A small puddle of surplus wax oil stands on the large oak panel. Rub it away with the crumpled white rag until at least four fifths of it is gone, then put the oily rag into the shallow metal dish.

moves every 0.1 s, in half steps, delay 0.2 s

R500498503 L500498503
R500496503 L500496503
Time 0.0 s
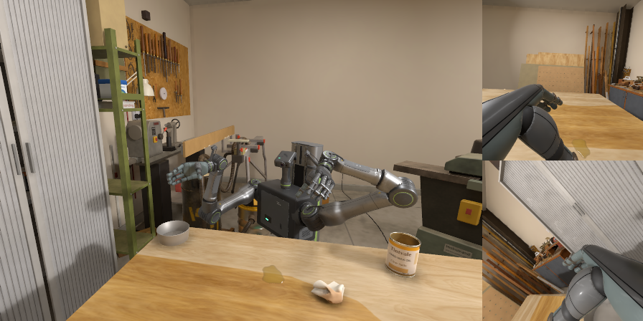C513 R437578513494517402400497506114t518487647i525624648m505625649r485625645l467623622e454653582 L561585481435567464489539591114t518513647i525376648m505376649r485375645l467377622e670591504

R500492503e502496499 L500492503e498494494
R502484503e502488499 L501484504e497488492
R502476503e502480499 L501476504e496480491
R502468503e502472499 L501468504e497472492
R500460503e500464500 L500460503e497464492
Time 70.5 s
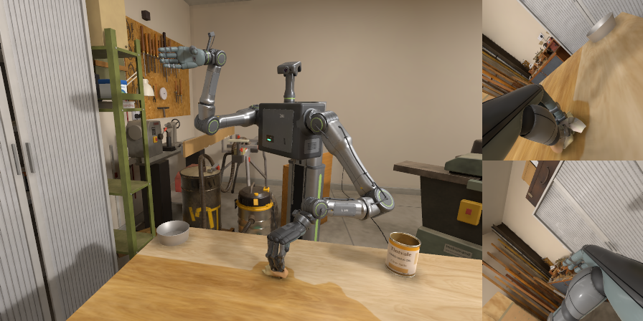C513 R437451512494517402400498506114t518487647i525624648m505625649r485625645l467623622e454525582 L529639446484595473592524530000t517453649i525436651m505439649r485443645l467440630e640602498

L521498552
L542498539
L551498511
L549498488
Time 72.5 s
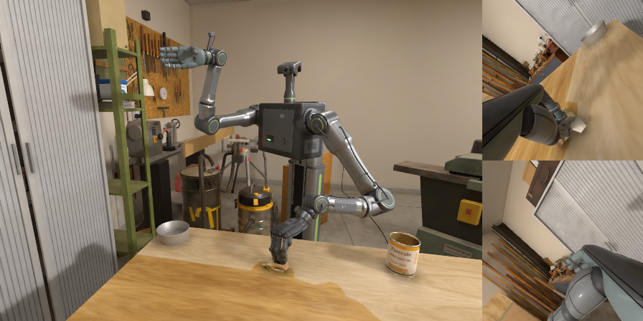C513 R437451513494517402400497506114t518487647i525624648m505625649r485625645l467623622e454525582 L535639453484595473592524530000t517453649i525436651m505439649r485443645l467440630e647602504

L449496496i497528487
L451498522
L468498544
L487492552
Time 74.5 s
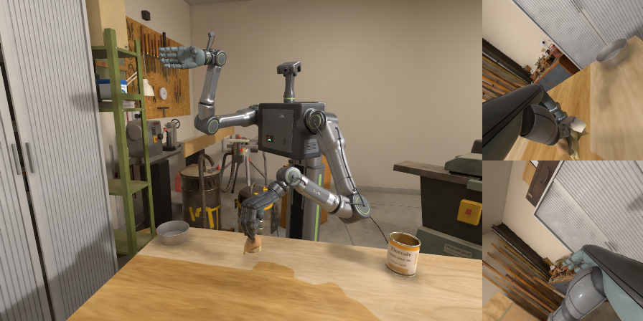C513 R437451513494517402400498506114t518487647i525624648m505625649r485625645l467623622e454525582 L507612454485595473592524530000t518452649i526437651m505439649r485443645l467440630e614604490

hold
hold
hold
hold
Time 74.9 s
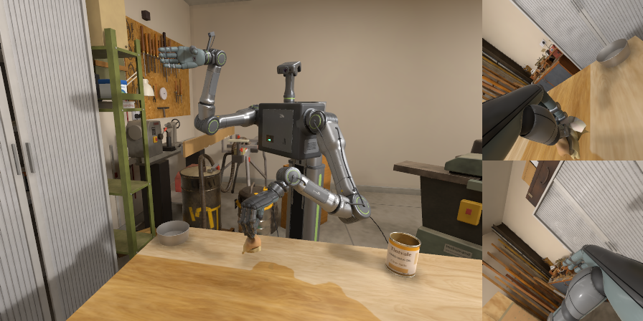C513 R437451513494517402400498506114t518487647i525624648m505625649r485625645l467623622e454525582 L507612454484595473592524530000t518452649i526437651m505439649r485443645l467440630e614605490

hold
hold
hold
hold
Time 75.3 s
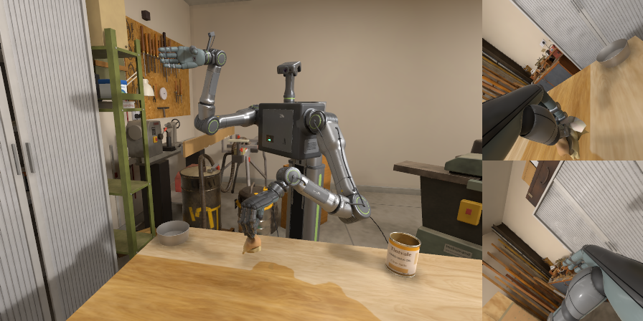C513 R437451513494517402400498506114t518487647i525624648m505625649r485625645l467623622e454525582 L507612454484595473592524530000t518452649i526437651m505439649r485443645l467440630e614605490

hold
hold
hold
hold
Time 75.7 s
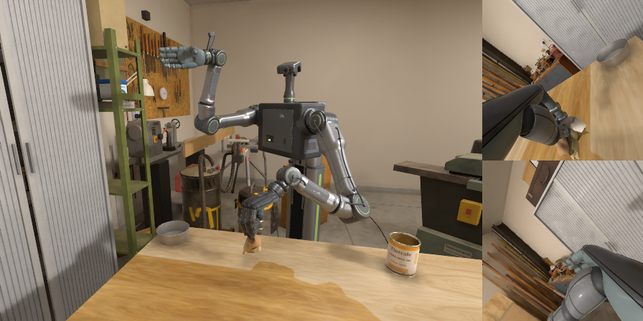C513 R437451513494517402400498506114t518487647i525624648m505625649r485625645l467623622e454525582 L507612454484595473592524530000t518452649i526437651m505439649r485443645l467440630e614605490

L482490513500502500500
L462484526501506502500
L436476541501510502500
L419472549501512502500
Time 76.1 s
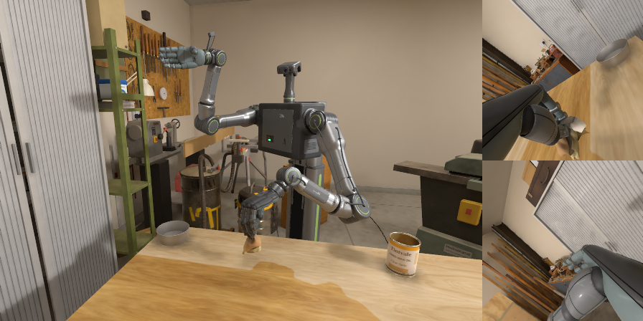C513 R437451513494517402400497506114t518487647i525624648m505625649r485625645l467623622e454525582 L507612454484595473592524530000t518452649i526437651m505439649r485443645l467440630e613605490

L405466557502512503500
L399464562502514503500
L394466565504514505500
L394468565502516503500
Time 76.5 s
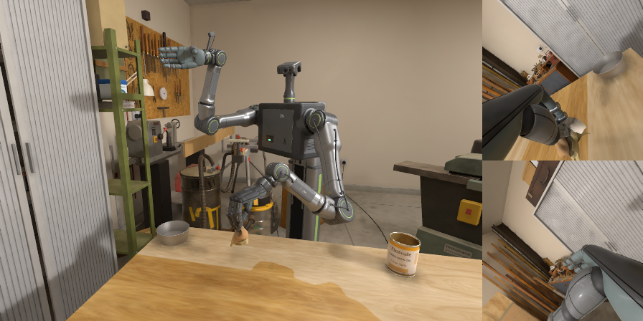C513 R437451513494517402400498506114t518487647i525624648m505625649r485625645l467623622e454525582 L494608462482595475594525525000t518452649i526437651m505439649r485443645l467440630e597609494

L392474566502516503500
L392476566502516503500
L392480566504516505500
L392484566502516506500
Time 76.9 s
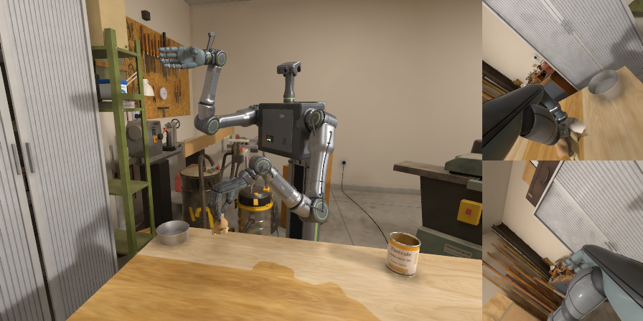C513 R437451513494517402400498506114t518487647i525624648m505625649r485625645l467623622e454525582 L475603473478595479595526516000t518452649i526437651m505439649r485443645l467440630e574612502

L391488565502514506500
L389492566502514506500
L391494568502514503500
L392496566502516503500
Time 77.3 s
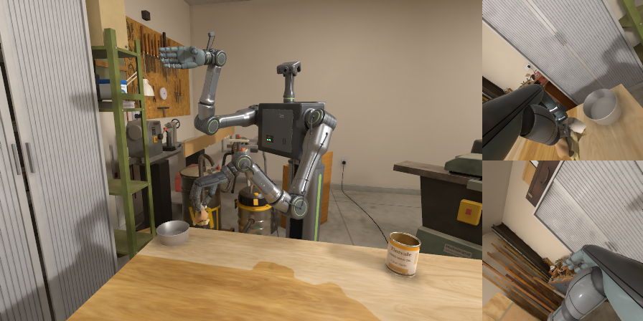C513 R437451513494517402400498506114t518487647i525624648m505625649r485625645l467623622e454525582 L456600484474595483596528508000t518452649i526436651m505439649r485443645l467440630e556611513

L397496563501514504500
L408496557502512506500
L425496547502510506500
L444498535501508504500
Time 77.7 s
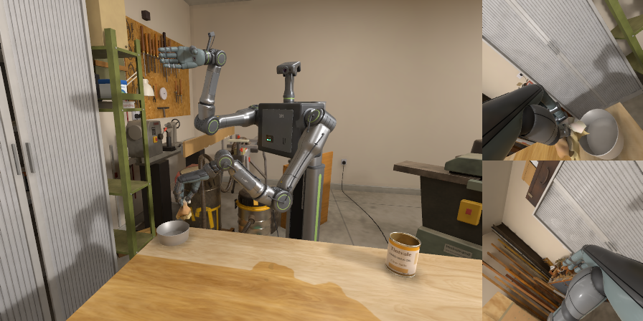C513 R437451513494517402400498506114t518487647i525624648m505625649r485625645l467623622e455525581 L437600496471595487596529500000t518452649i526436651m505439649r485443645l467440630e540606522

L467498520
hold
L498498504
hold
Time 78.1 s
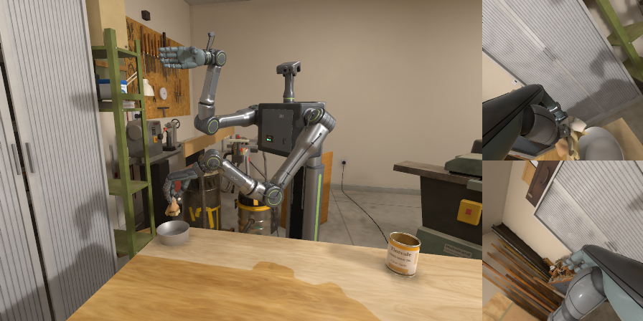C513 R437451513494517402400498506114t518487647i525624648m505625649r485625645l467623622e455525581 L425600502469594489595531495000t518452649i526436651m505439649r485443645l467440630e533603527

hold
hold
hold
hold
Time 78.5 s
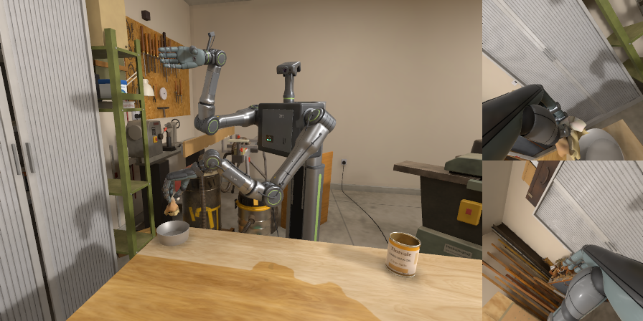C513 R437451513494517402400498506114t518487647i525624648m505625649r485625645l467623622e454525582 L425600503468594489595531495000t518452649i526436651m505439649r485443645l467440630e533603527

L503496500
hold
hold
L501498502
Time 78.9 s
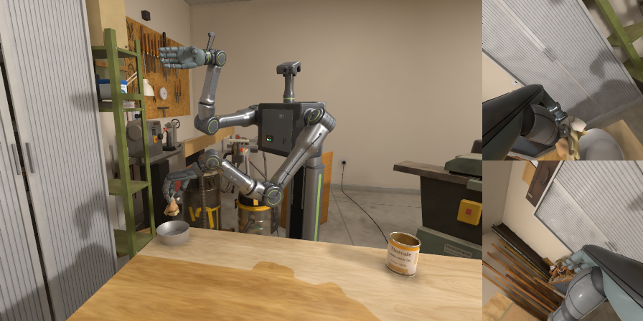C513 R437451513494517402400498506114t518487647i525624648m505625649r485625645l467623622e454525582 L425600503468594489595532495000t518452649i526436651m505439649r485443645l467440630e533603527

hold
hold
hold
hold
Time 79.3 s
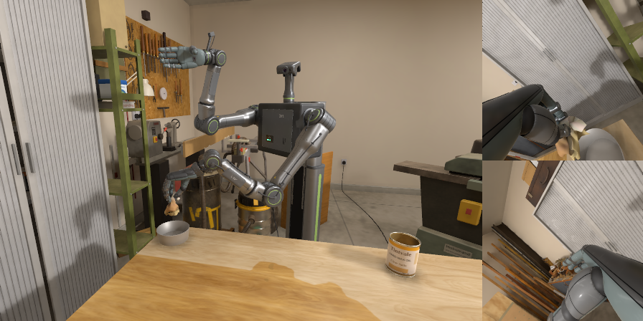C513 R437451513494517402400498506114t518487647i525624648m505625649r485625645l467623622e454525582 L425600503468594489595532495000t518452649i526436651m505439649r485443645l467440630e533603527

hold
hold
hold
hold
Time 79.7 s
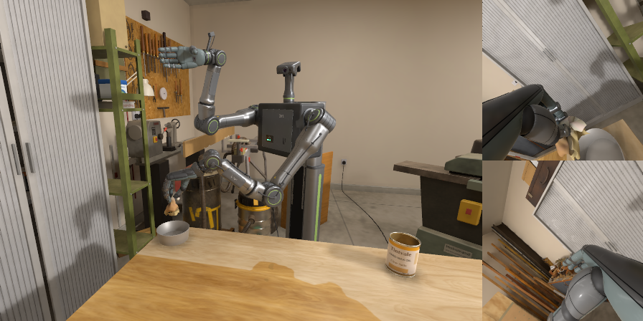C513 R437451513494517402400498506114t518487647i525624648m505625649r485625645l467623622e454525582 L425600503468594489595532495000t518452649i526436651m505439649r485443645l467440630e533603527

L501516502
L501538502500502500500
L502566503
L502580503
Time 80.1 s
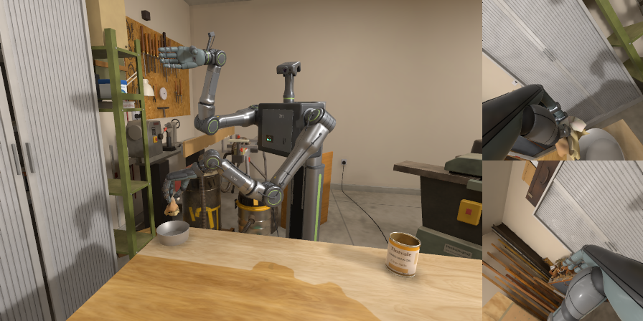C513 R437451513494517402400498506114t518487647i525624648m505625649r485625645l467623622e454525582 L425600503468594489595532495000t518452649i526436651m505439649r485443645l467440630e533603527

L502592503
L501594502
L501594502
L502586503
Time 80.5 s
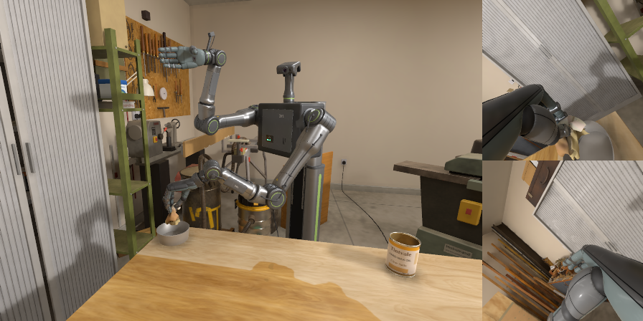C513 R437451513494517402400498506114t518487647i525624648m505625649r485625645l467623622e454525582 L425613503468594490595531495000t518452649i526436651m505439649r485443645l467440630e537607530

L502570503
L502552503t505458478i496528488m501511494r500499500
L501532502t503471486i497517492m500503496r499493500l499494501
L501516502t501498496i499497498m500489499r499485501l498486501
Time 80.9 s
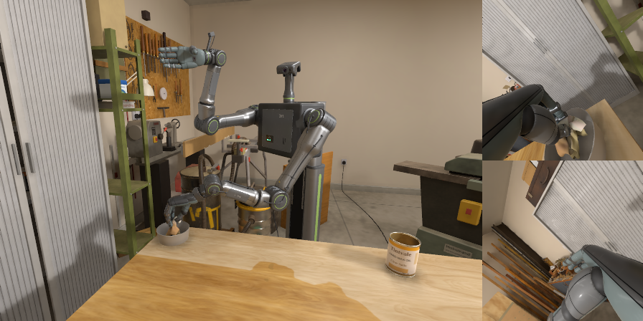C513 R437451513494517402400498506114t518487647i525624648m505625649r485625645l467623622e454525582 L425629503468594490595531495000t518452649i526436651m505439649r485443645l467440630e541610534

Lt500517499i499483499m500485499r500481500l499477501
Lt500521500i500481499m500480500r501480500l501481499
Lt500522501i500482499m500485501l501489499
Lt500508501i500493500m500492501l501495499
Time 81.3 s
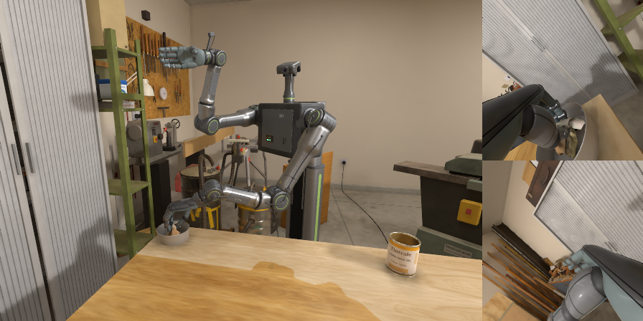C513 R437451513494517402400498506114t518487647i525624648m505625649r485625645l467623622e454525582 L425633503468594490595531495004t518453646i525432649m505431648r484430645l466427631e542611534

Li500499500m500499501
Li500502500
hold
Lt500499500i500501500
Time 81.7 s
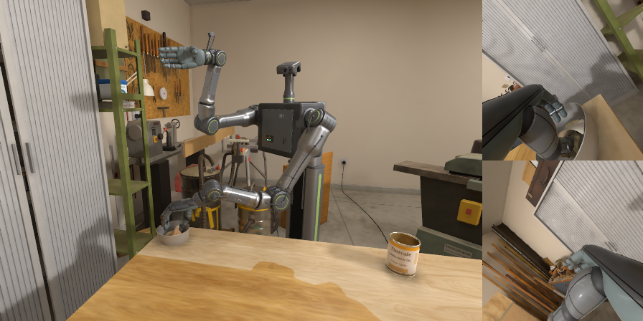C513 R437451513494517402400498506114t518487647i525624648m505625649r485625645l467623622e454525582 L425633503468594490595532495039t518473648i525416649m505417649r486417645l467415630e542611534

L501488502t500503500i500497501m500496500r500497500l500496500
L501472502t500506500i500493501m500493500r500493500l500493500
L501448502t500510500i500490500m500490500r500490500l500490500
L503424500t500511500i500489500m500489500r500489500l500490500
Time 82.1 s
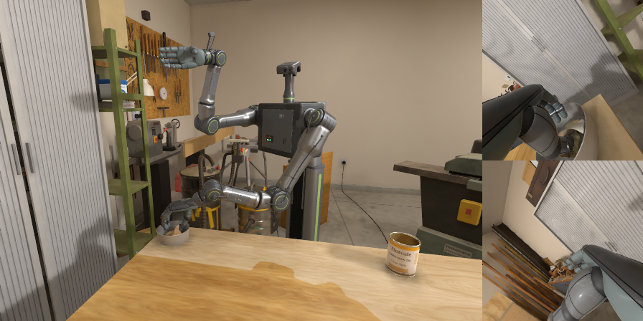C513 R437451513494517402400498506114t518487647i525624648m505625649r485625645l467623622e454525582 L425633503468594490595531495037t518472648i525417649m505417649r486416645l467414630e542611534

L508402504
L519388506i500496500
L534386512l500499500
L548394517
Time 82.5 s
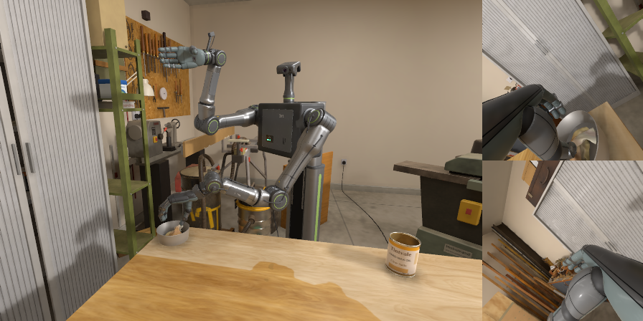C513 R437451513494517402400498506114t518487647i525624648m505625649r485625645l467623622e454525582 L425622503468594489595532495062t518484648i525404650m505404649r485404645l467402630e540609533

L554412519
L553432517
L540456513
hold
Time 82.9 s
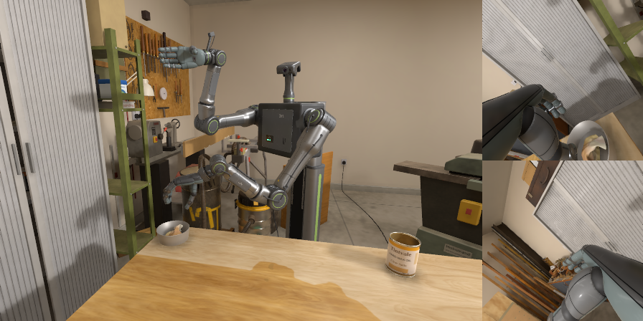C513 R437451513494517402400498506114t518487647i525624648m505625649r485625645l467623622e454525582 L432604505467594489595532495064t518485648i525403650m505403649r485403645l467401630e539608531

hold
hold
hold
hold
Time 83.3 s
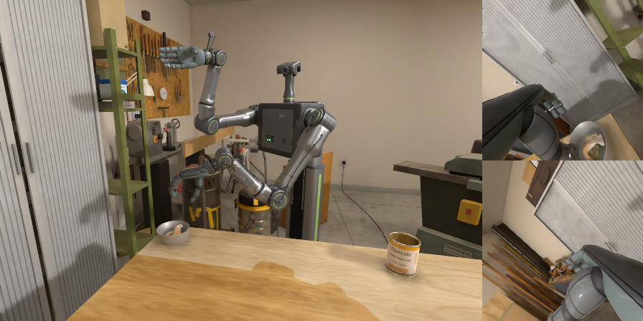C513 R437451513494517402400498506114t518487647i525624648m505625649r485625645l467623622e454525582 L437598506468594489595532495064t518485648i525403650m505403649r485403645l467401630e540608531

hold
hold
hold
hold
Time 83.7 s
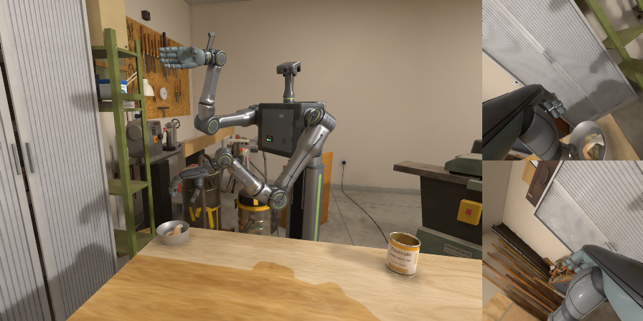C513 R437451513494517402400498506114t518487647i525624648m505625649r485625645l467623622e454525582 L437598506468594489595532495064t518485648i525403650m505403649r485403645l467401630e539608530

hold
hold
hold
hold
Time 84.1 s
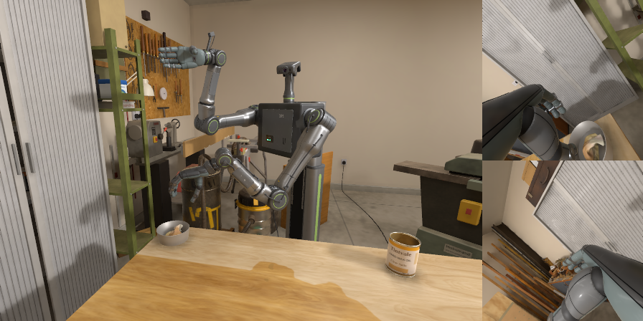C513 R437451513494517402400498506114t518487647i525624648m505625649r485625645l467623622e454525582 L437598506468594490595532495064t518485648i525403650m505403649r485403645l467401630e539608530

hold
hold
hold
hold
